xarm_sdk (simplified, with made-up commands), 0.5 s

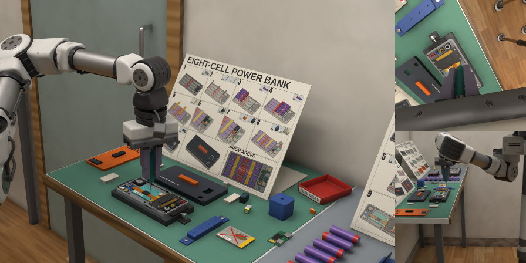R 590 -28 959, 0 0 -100, -100 5 0, 14. Base. Camera 132 -912 1466, 51 77 -38, 84 -53 3
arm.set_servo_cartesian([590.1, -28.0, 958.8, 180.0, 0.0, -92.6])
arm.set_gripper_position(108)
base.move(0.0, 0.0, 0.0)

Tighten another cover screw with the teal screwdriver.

arm.set_servo_cartesian([590.3, -27.3, 950.8, 179.9, 0.0, -91.8])
arm.set_gripper_position(0)
base.move(0.1, 0.0, 0.0)
